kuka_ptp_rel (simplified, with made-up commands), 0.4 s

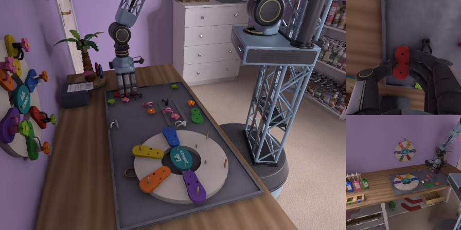R joints -4 49 13 102 -21 31 -83, 708 162 38, 1 0 -100, -41 91 -1, 35, tips 0 -30 176, 30 28 178, 0 28 178, -30 28 178. Torso joints 517. Camera 417 1153 579, 5 -82 -57, -100 -6 1

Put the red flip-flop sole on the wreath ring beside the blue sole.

PTP_REL {A1 0.55, A2 0.13, A3 0.51, A4 -0.11, A5 0.26, A6 0.13, A7 -0.46}
GRIP(23.4)
SET_thumb({thumb_x 0.0, thumb_y 5.7, thumb_z 0.0})
SET_index({index_x 0.0, index_y -6.3, index_z 0.0})
SET_middle({middle_x 0.0, middle_y -8.2, middle_z 0.8})
SET_ring({ring_x 0.0, ring_y -6.3, ring_z 0.5})
